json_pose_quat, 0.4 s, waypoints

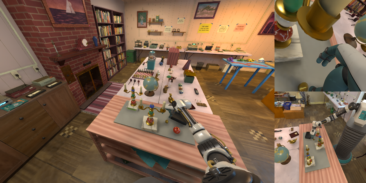R 490 -494 901, 0 0 -100, 96 28 0, 54, tips 15 12 124, 24 80 125, 6 82 125, -10 41 63, -22 40 58. Base. Camera 73 -40 1556, 75 -31 -58, -38 -93 0
{"arm": {"position": [0.490, -0.494, 0.901], "rotation": [0.000, -0.602, -0.799, -0.001], "gripper": 0.054, "thumb": [0.015, 0.012, 0.124], "index": [0.024, 0.080, 0.125], "middle": [0.006, 0.082, 0.125], "ring": [-0.010, 0.041, 0.063], "little": [-0.022, 0.040, 0.058]}, "base": [0.000, 0.000, 0.000]}

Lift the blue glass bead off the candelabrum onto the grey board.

{"arm": {"position": [0.531, -0.454, 1.046], "rotation": [0.000, -0.647, -0.763, 0.000], "index": [0.024, 0.081, 0.125], "ring": [-0.010, 0.040, 0.066], "little": [-0.022, 0.039, 0.060]}}
